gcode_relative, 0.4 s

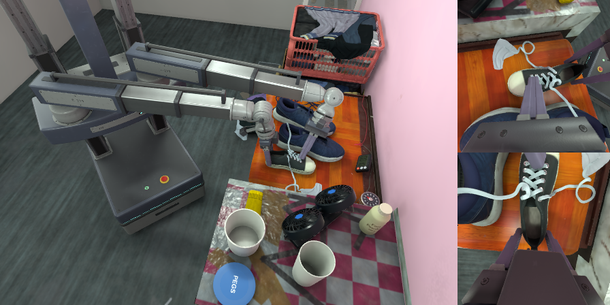R 568 415 33, 15 15 -98, 71 -71 0, 50. L 646 505 69, 20 -53 -82, -80 -57 18, 0. Camera 1034 -57 912, -52 31 -80, 53 85 -1

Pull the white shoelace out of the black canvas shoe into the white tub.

T1 G91 G1 X0.0 Y0.0 Z0.0 A0.0 B0.0 C0.0 S41.3
T2 G91 G1 X-0.2 Y3.2 Z0.1
